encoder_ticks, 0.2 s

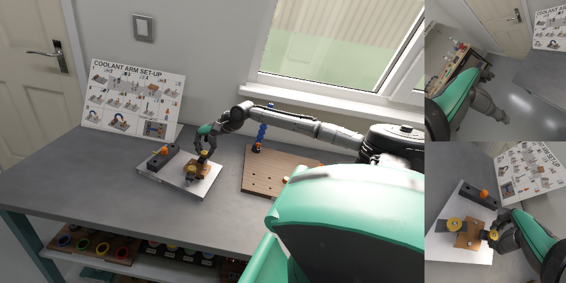R joints 99 104 -97 103 88 -46 -1, 446 -535 82, -2 -2 -100, 100 -1 -2, 19, tips 16 29 124, 24 64 125, 5 63 125, -10 41 57, -22 40 52. L joints 122 -4 -48 54 50 -112 44, 555 -38 488, 0 0 -100, -100 0 0, 96, tips 15 12 123, 21 -106 124, 4 -106 125, -13 -107 122, -28 -104 102. Torso joints 197. Base. Head -53 26. Camera 137 -73 484, 44 -72 -53, -79 -60 15
3177,3230,942,3218,3049,1527,2040,19,16,29,124,24,64,125,5,63,125,-10,41,57,-22,40,52,3438,2001,1498,2665,2616,771,2553,96,15,12,123,21,-106,124,4,-106,125,-13,-107,122,-28,-104,102,197,0,0,2048,1440,2348

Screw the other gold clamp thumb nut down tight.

3183,3222,927,3290,2781,1468,2485,4,18,45,119,22,54,123,5,57,123,-10,42,56,-21,40,52,3430,2003,1496,2670,2615,774,2554,96,15,12,123,21,-106,124,4,-106,125,-13,-107,122,-28,-104,102,199,0,0,2048,1441,2347
